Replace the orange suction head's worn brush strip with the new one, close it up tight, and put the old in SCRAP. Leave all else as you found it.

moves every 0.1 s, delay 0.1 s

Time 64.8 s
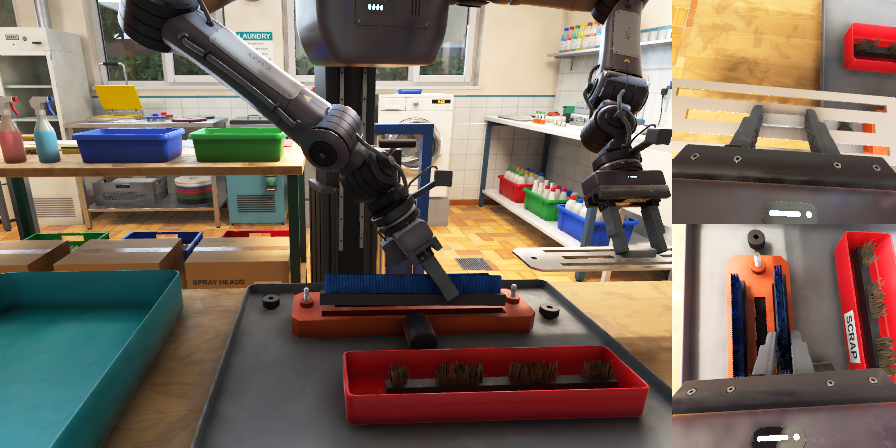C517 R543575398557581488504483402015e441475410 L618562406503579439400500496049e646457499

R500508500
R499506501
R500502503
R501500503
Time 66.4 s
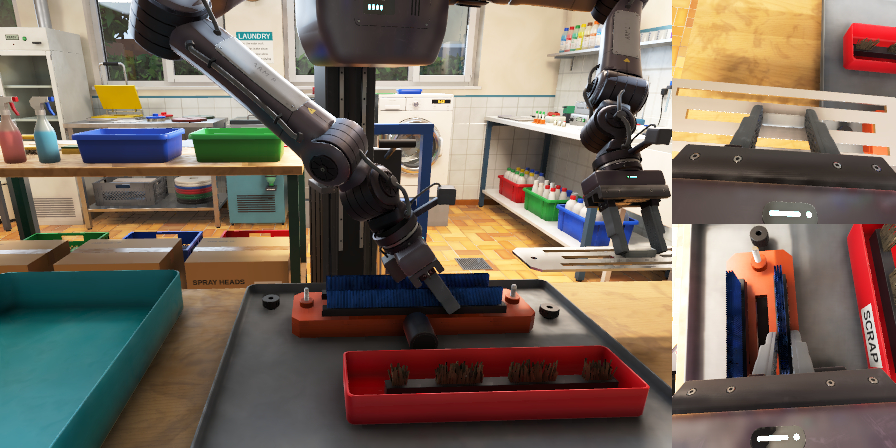C517 R544581398559581502504500400015e445477409 L618562406503579439400500496049e646457499

hold
hold
R499500501500500500511
hold
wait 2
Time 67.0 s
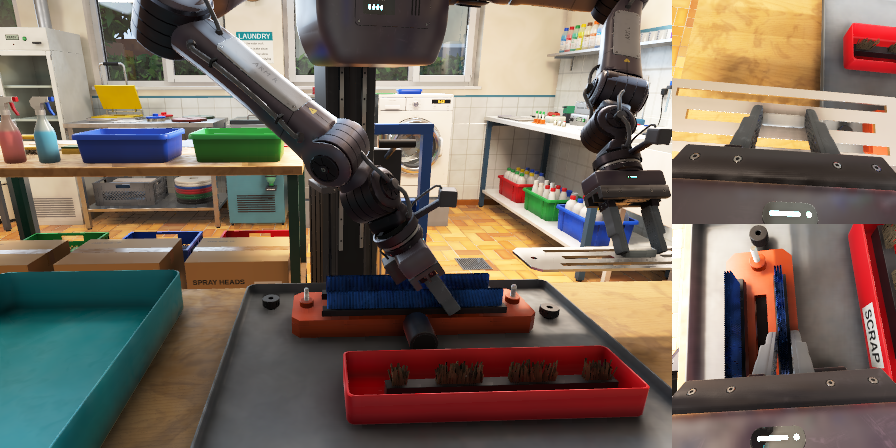C517 R544581398559581502504500400015e445477409 L618562406503579439400500496049e646457499

hold
hold
R500495500
R499488500
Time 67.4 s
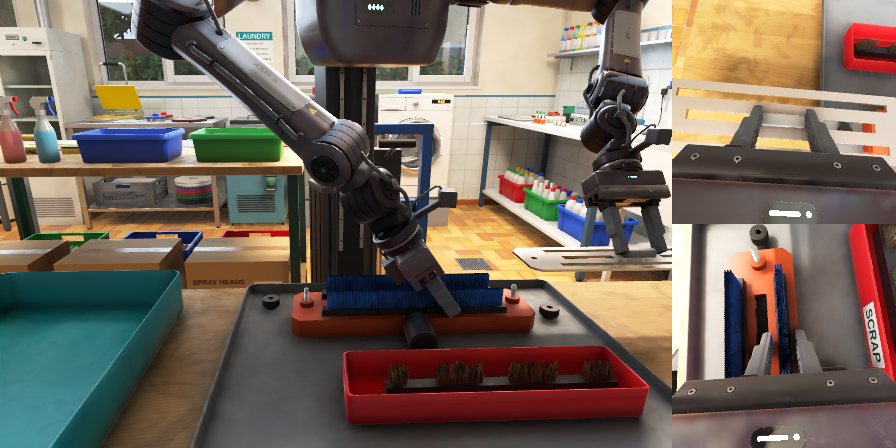C517 R544580398559581502504500400026e445477409 L618562406502579439400500496049e646457499

R496479500499499500500
R490471500497498502500
R479472500495497505516 L498498501
R465481498492495508500 L495498501
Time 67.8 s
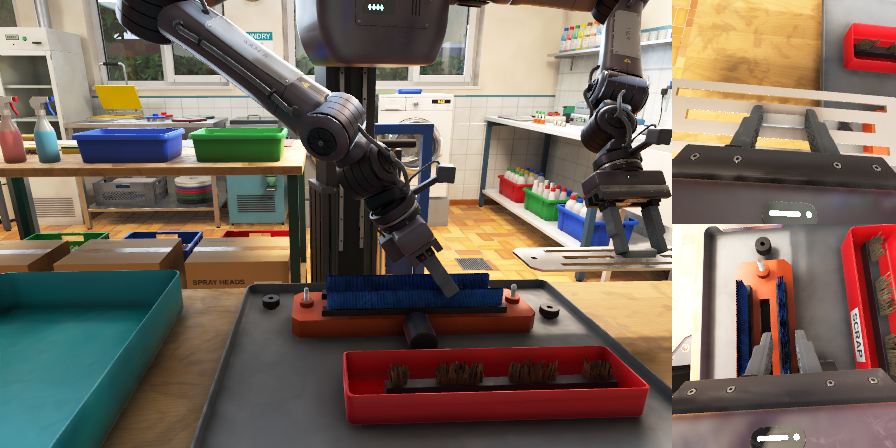C517 R540570398556583500507496400026e438470409 L618562406502579439400500496049e646457499

R453490498490492511500 L486499500
R447495497488491513500 L474499500
R445497497488490514500e479481508 L461499500
R444497497489490514500e481481509 L452500500
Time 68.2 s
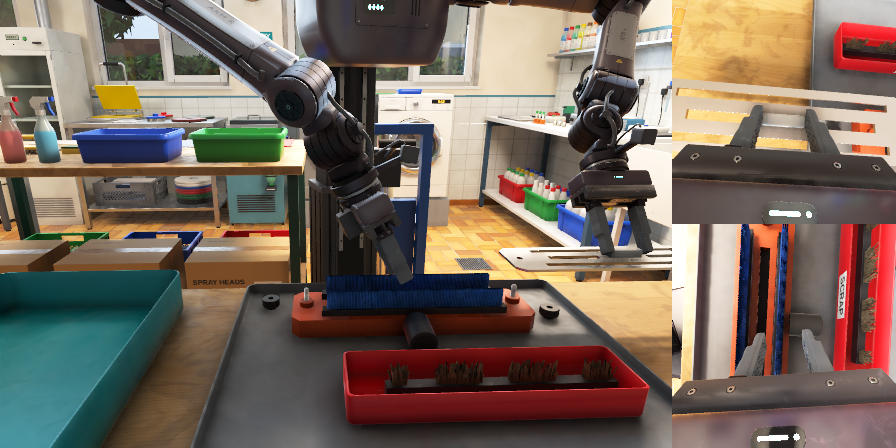C517 R518567396540591491522481404042e427461413 L607562405503579439400500496049e645459495

R445496497490490514500 L448500499500500501500
R445496497490490515500 L447499499
R445496497490489516500 L447499500
R445496498491489516500 L448500500499501501500
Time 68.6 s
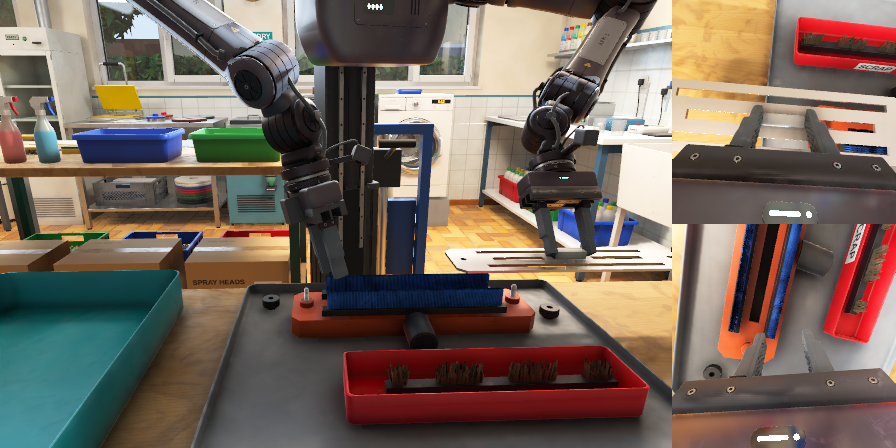C517 R493565394521596482542474413042e417455419 L584562405502579439400499496049e639465484

R446495497492490515500 L448500500e479516472
R447496497493490515500 L448499500e475517471
R455496498494492514500 L448499499
R467497499496494510500 L449500500
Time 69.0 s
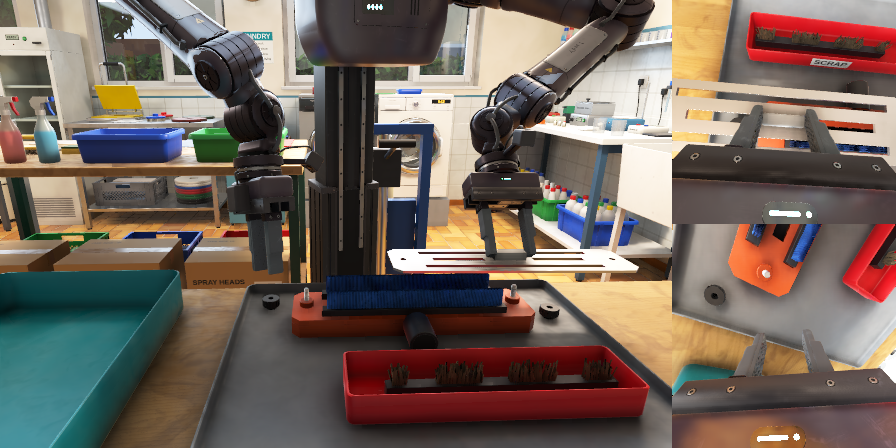C517 R471563392503596473559476423042e409451429 L561562404501579438400499496049e629473472

R481498500497496506500 L449500500500500501500
R493498501 L450499500
R500499501500500501500 L453500500500500501500
L458502500
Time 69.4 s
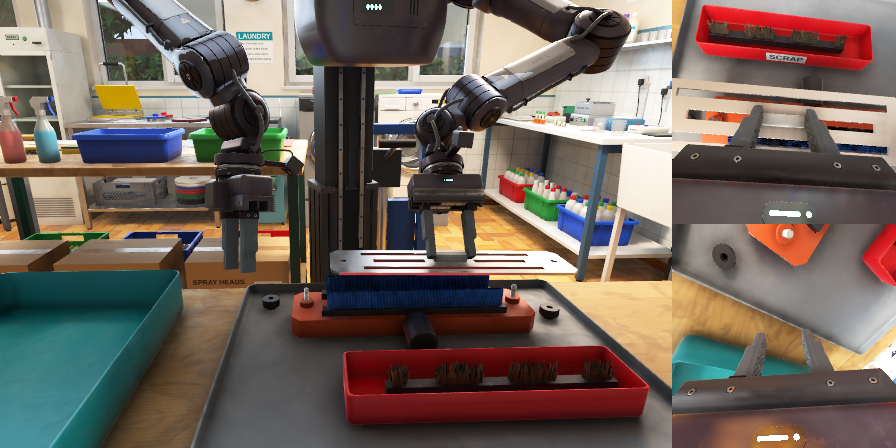C517 R465563392499596471563478426042e407451431 L539563403501579438400498496049e615483464

R501499501 L469506501
L482510501
L493510502
L499507502
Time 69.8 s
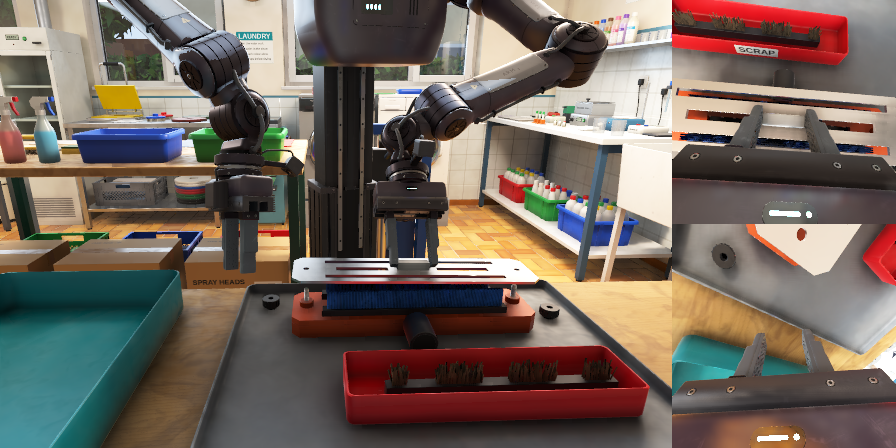C517 R465563392499596471563478426042e407451431 L529567402501579439400498496049e606487461

L502504501
L501501501
hold
hold
hold
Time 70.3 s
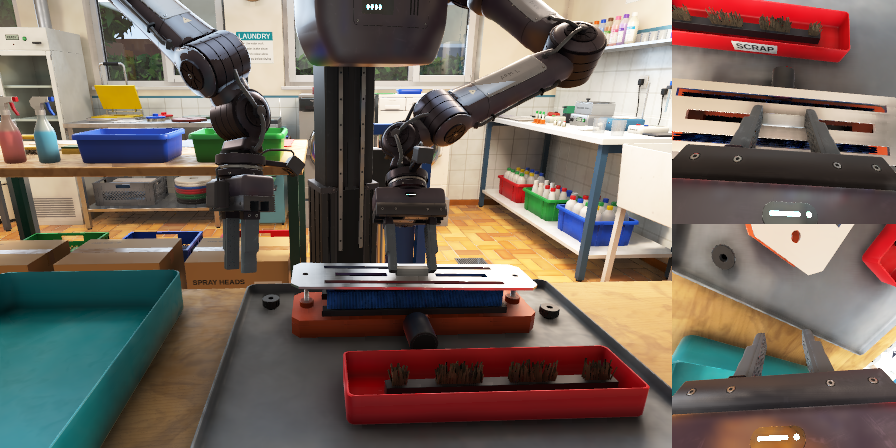C517 R466563392499596471563478426042e407451431 L529568402500579439400498496049e606487461

hold
hold
R502499502 L502499502
hold
hold
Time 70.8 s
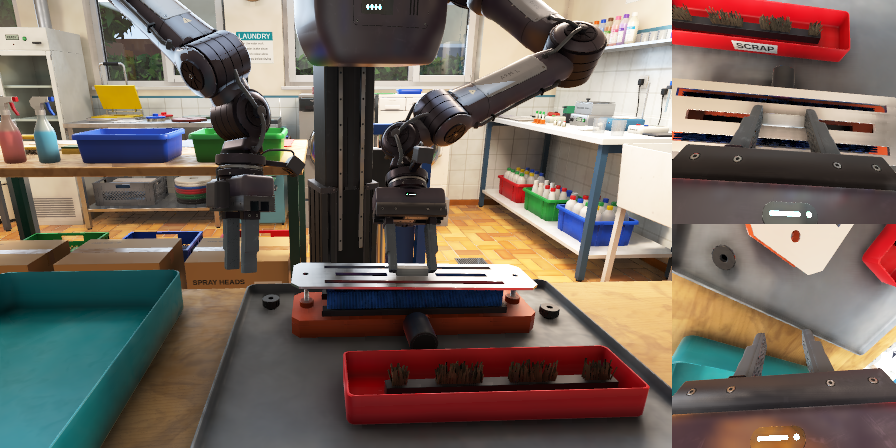C517 R466563392499596471563478426042e407451431 L530568403500579439400498496049e606487461

hold
L501500501
L501501501
L501502501
L501503502
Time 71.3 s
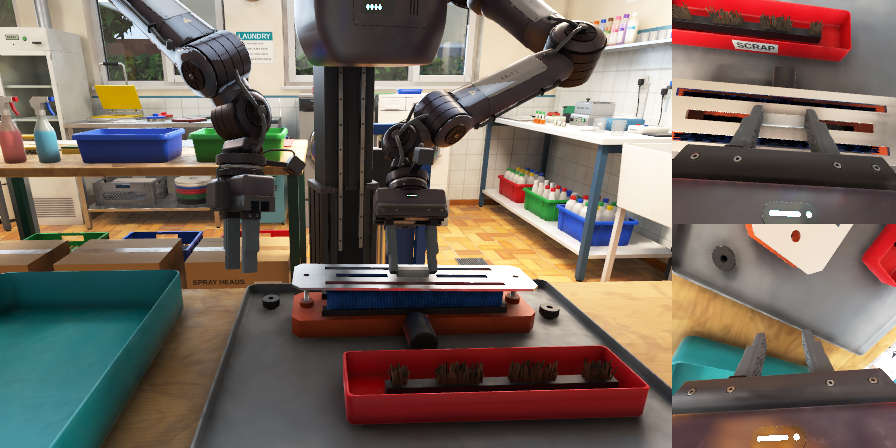C517 R466563392499596471563478426042e407451431 L530569403500579439400498496049e606487461

L500504502
L500504501
L501504501
L501505501
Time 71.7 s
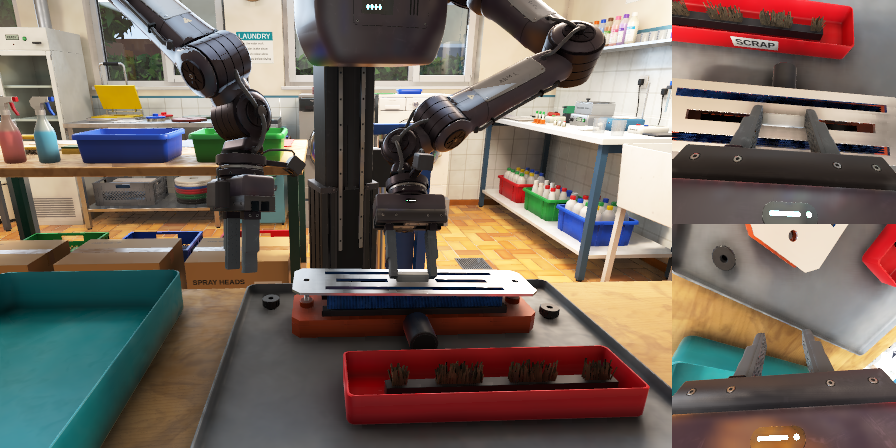C517 R466563392499596471563478426042e407451431 L530571403500579439400498496049e605487461

L500505501
L500504501
L501504502
L501504502
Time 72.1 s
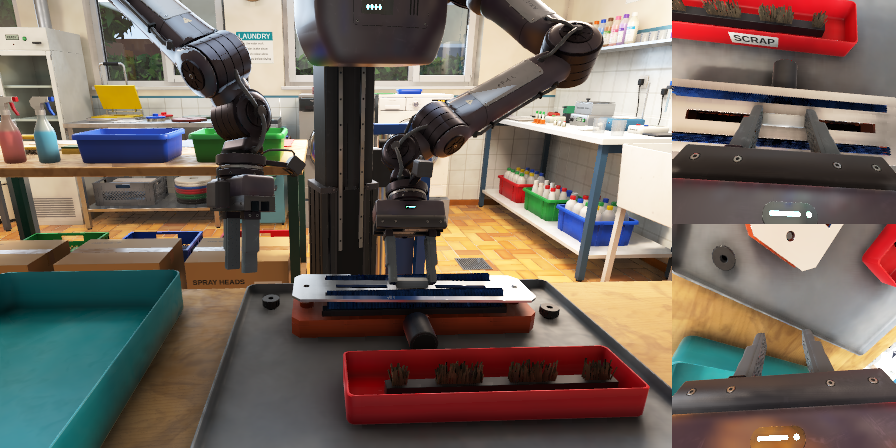C517 R466563392499596471563478426042e407451431 L530574403501579439400498496049e604487460

L500505501
L500504501500500499500
L500504502
L500504502500500498500
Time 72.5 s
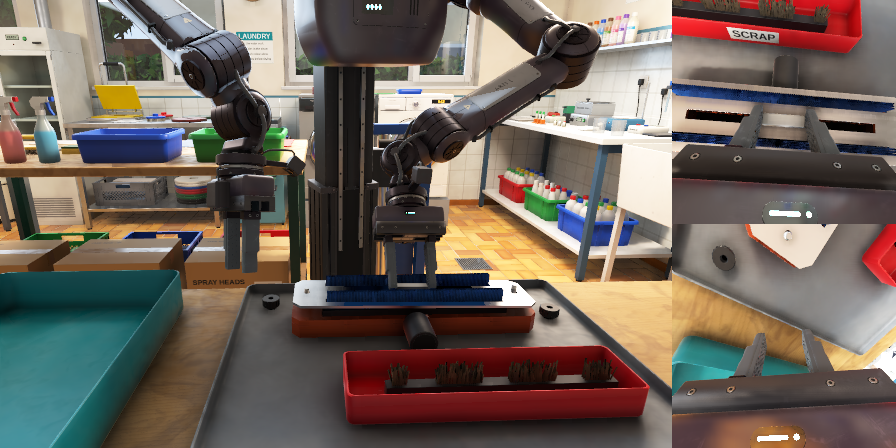C517 R466563392499596471563478426042e407451431 L530576403501579439400499496049e603487460

L501503501
L501501501
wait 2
L501500502500500500513
hold
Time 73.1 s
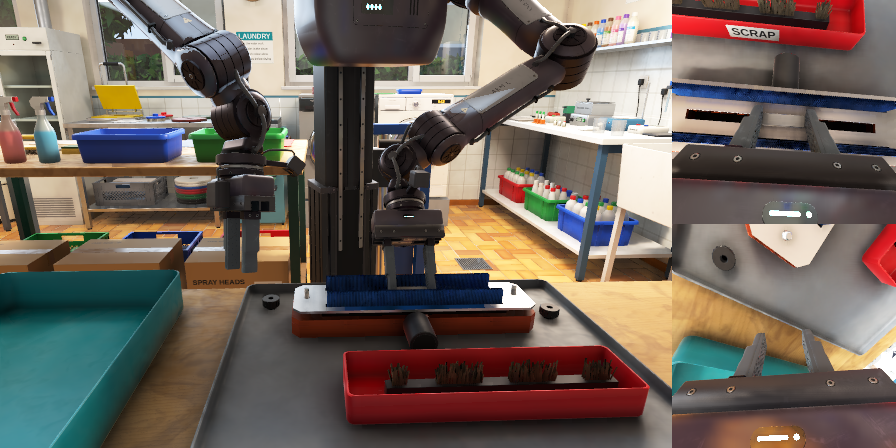C517 R466563392499596471563478426042e407451431 L530577402502579439400500496049e602488460

hold
hold
L500499501
hold
R501499502 L500494501
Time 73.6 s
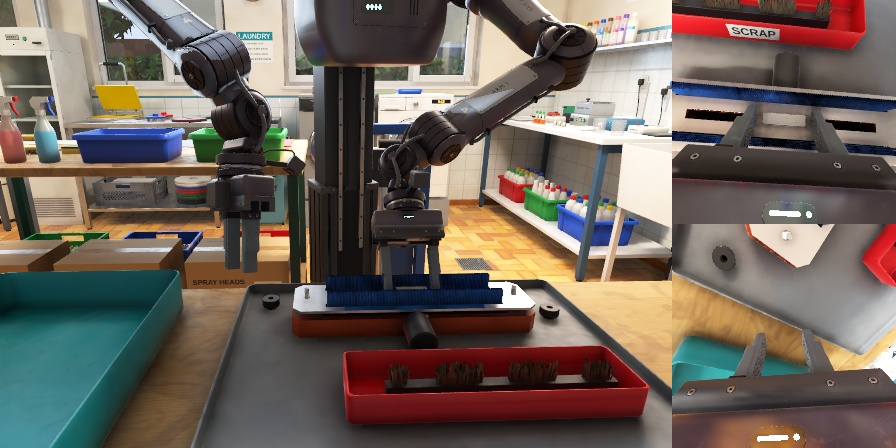C517 R466563392499596471563478426042e407451431 L530577403502579439400500496062e602488460

R501500504 L501487501
R502500506 L504479501500496503480
R503501508 L508472501501491507500
R504502511 L516476502503482513500
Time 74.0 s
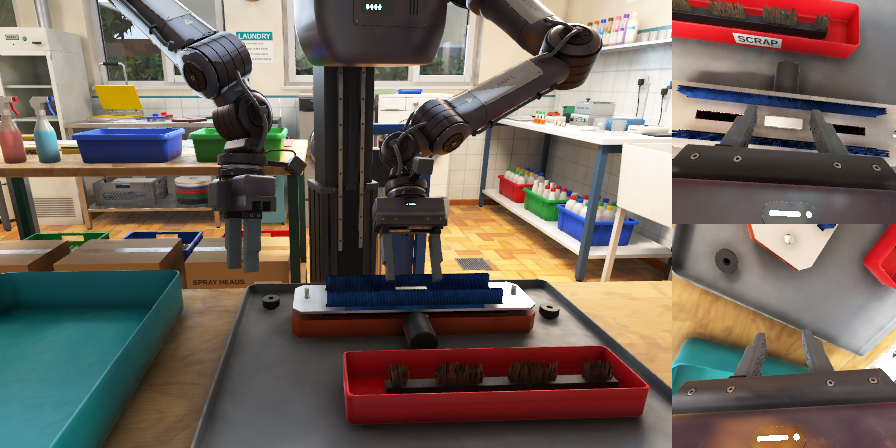C517 R467563394499596471563478426042e407451430 L531569403502580440401495490062e607488463

R504503514 L525486501505472520500
R505504516501499500500 L530495501506465525500
R505505517502499500500 L532499501507461526500
R505505517503500500500 L533500502507459525500
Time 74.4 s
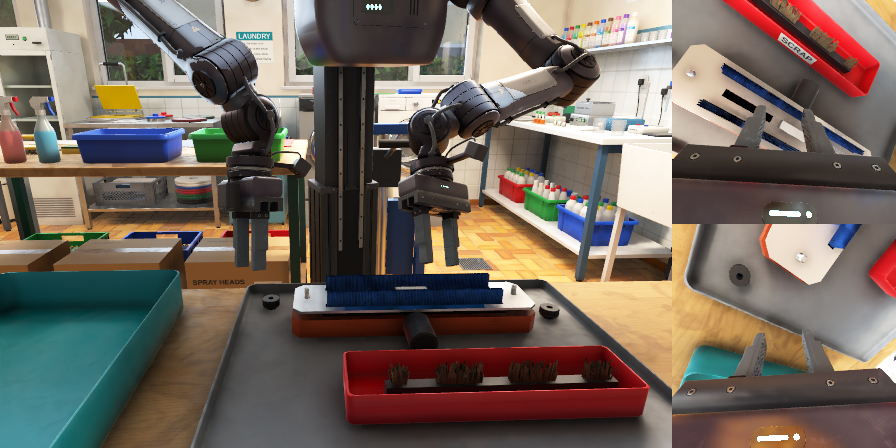C517 R468565400499596472564479426042e408452430 L543565403502586448425467443042e613499480

R505505516505500500500 L533500501507458524500
R504505515506500500500 L533500501507458522500
R504505514507500500500 L533499501507457521500
R504505514508500500500 L533498500507456520500
